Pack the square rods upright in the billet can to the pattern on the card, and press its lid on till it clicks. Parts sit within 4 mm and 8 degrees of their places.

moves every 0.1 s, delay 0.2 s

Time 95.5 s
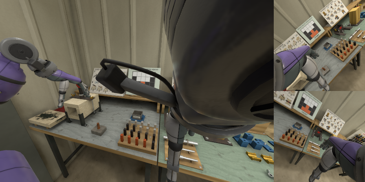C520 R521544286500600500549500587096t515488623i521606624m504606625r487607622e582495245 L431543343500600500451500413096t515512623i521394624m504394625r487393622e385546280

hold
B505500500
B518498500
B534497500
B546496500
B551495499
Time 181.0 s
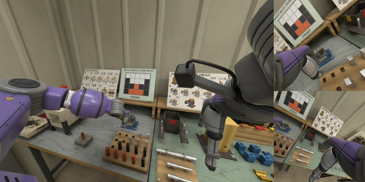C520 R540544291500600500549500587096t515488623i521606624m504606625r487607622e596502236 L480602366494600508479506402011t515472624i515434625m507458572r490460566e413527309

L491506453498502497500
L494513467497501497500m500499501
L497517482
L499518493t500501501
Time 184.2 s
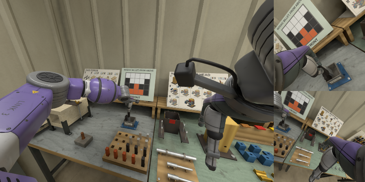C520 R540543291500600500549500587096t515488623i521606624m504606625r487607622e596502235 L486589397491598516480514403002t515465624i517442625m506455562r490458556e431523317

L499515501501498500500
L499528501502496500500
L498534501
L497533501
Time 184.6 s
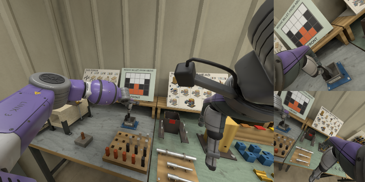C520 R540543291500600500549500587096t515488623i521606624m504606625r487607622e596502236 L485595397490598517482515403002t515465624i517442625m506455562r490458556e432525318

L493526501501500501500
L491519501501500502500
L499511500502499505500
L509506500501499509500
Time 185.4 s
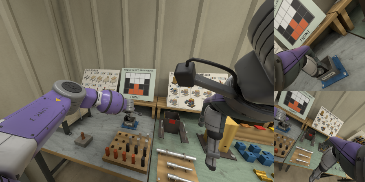C520 R540543291500600500549500587096t515488623i521606624m504606625r487607622e596502236 L485609400480597515483511402002t515465624i517442626m506455562r490457556e442531321

L496501502498500497500t500502500i499499499
Lt500502500
Lt500502500i500498500
Lt500503500i499496500
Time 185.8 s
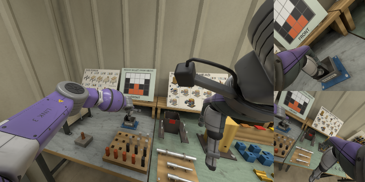C520 R540543291500600500549500587096t515488623i521606624m504606625r487607622e596502236 L485609402484598511483508402006t515468624i517440625m506455562r490458556e442532321

hold
Li500498500
hold
L500496500
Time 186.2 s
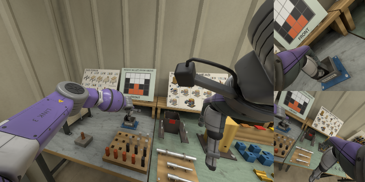C520 R540543291500600500549500587096t515488623i521606624m504606625r487607622e596502236 L485609402484598511483508402010t515471624i516437625m506455562r490458556e442532321

L500487499
L497481492499500499500t500502500i499498500m500501505r500501504
L492481478499501498500m500502507r500502506e468488491
L485487463499501497500i499498500r500502506
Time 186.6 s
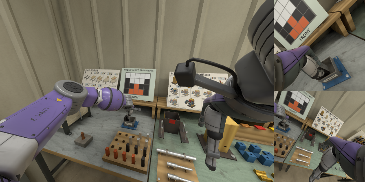C520 R540543291500600500549500587096t515488623i521606624m504606625r487607622e596502235 L485605400485598511483508402011t515471624i516436625m506455563r490458557e440530320

L482493453499501497500m500500507r500501506
L481499448498501497500
L481501449497502497500r500500503
L480501448497502497500
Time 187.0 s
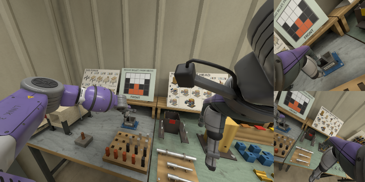C520 R540544291500600500549500587096t515488623i521606624m504606625r487607622e596502236 L478601383489599510482508402013t515473624i515434625m506457572r490460565e421527314

L480500448498501497500m500500501
L481500448498501497500
L481501448498501497500
L481502449498501497500
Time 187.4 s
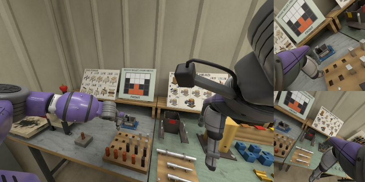C520 R540544291500600500549500587096t515488623i521606624m504606625r487607622e596502236 L470601361494599508480507402013t515473624i515434625m507457574r490460566e403531303

L481502448497501497500
L483505454497502497500
L488511468498502497500
L493516482498501498500
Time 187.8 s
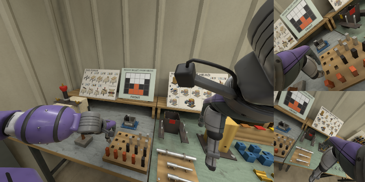C520 R540544291500600500549500587096t515488623i521606624m504606625r487607622e596502236 L463602340499600506478505403013t515473624i515434625m507457574r490460566e389542287

L497518493
L499516498t500495500i500505500
L500510500
L500505500t500495500i500505500
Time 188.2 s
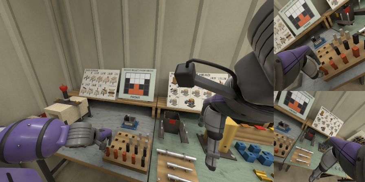C520 R540544291500600500549500587096t515488623i521606624m504606625r487607622e596502236 L461609336500600504477504403012t515472624i515434625m507457574r490460566e386545282

Lt500495500i500505500
Lt500496500i500505500
Lt500499500i500502500
Lt501491497i502510496m500500499r500500499
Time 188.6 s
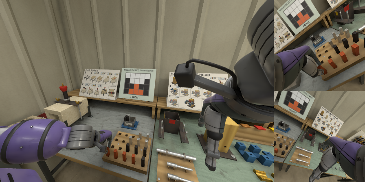C520 R540544291500600500549500587096t515488623i521606624m504606625r487607622e596502236 L461610336501600504477504403004t515467625i515439626m507457574r490460566e386545283

L500496500t503480492i504520491m500500497r500500497
L500487500t503472488i505527487
L500475500m500500497r500500497
L500465500t504473488m500500497r500500497e496500494
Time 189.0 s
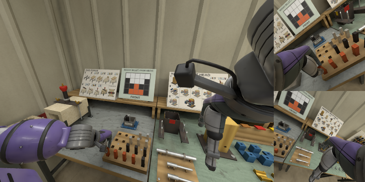C520 R540544291500600500549500587096t515488623i521606624m504606625r487607622e596502235 L461608336500600504477504403001t515465624i517442625m507457572r490460563e386545282

L502460505m500500497
L506461515501500501500m500500497r500499497
L511469527
L516482539502499502500m500500497r500499497
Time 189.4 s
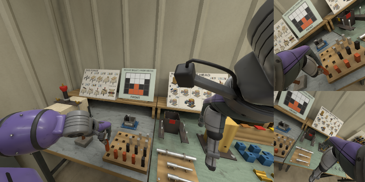C520 R540544291500600500549500587096t515488623i521606624m504606625r487607622e596502236 L462593338500600505477504403001t514465624i517441625m507456568r490460560e386544283

L518494545
L519500547501499502500t505474489m500500497r500499498
L519500548502499502500
L519500548502500502500e535483530
